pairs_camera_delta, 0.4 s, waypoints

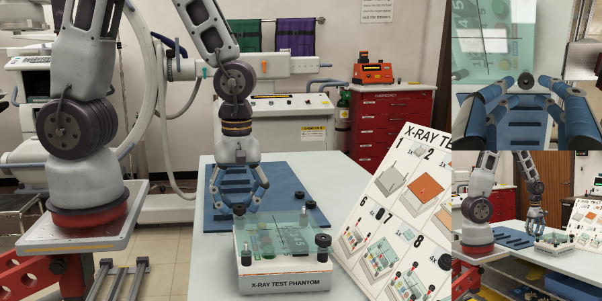R 26 110 757, 3 96 26, -100 5 -7, 39, tips 19 -28 147, 18 27 147, -18 20 146, -18 -21 146. Base. Camera 405, -3 -96 -26

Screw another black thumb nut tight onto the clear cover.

position x=-12 y=+2 z=-5 rotation rx=-1.1 ry=-40.9 rz=-11.0 grip=-2 thumb thumb_x=+0 thumb_y=+2 thumb_z=+0 index index_x=+0 index_y=-1 index_z=-1 middle middle_x=+0 middle_y=+5 middle_z=+0 ring ring_x=+0 ring_y=-5 ring_z=+0 | base forward=+0 left=+0 turn_left=+0.0
